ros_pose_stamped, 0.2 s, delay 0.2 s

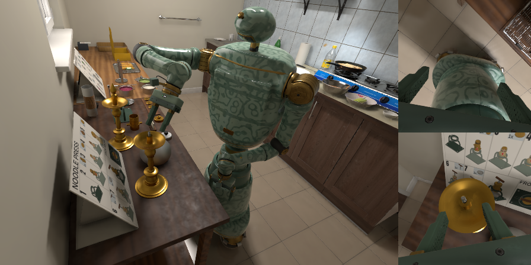R 531 -112 1091, 62 5 -78, 8 -100 0, 56. L 275 81 653, 0 0 -100, 0 -100 0, 110. Base. Camera 964 366 1501, -69 -46 -56, -60 79 9
right_pose: {position: {x: 0.5314, y: -0.1115, z: 1.0911}, orientation: {x: -0.944, y: -0.037, z: -0.328, w: 0.012}}
right_gripper: {position: 0.0555}
left_pose: {position: {x: 0.2748, y: 0.0807, z: 0.6528}, orientation: {x: 1.000, y: 0.000, z: -0.001, w: 0.001}}
left_gripper: {position: 0.1100}
base: {forward: 0.0000, left: 0.0000, turn_left: 0.000}

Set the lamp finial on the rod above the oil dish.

right_pose: {position: {x: 0.5301, y: -0.1131, z: 1.0917}, orientation: {x: -0.944, y: -0.037, z: -0.329, w: 0.013}}
left_pose: {position: {x: 0.2740, y: 0.0798, z: 0.6531}, orientation: {x: 1.000, y: 0.000, z: 0.000, w: 0.000}}
base: {forward: -0.0269, left: -0.0408, turn_left: 0.066}
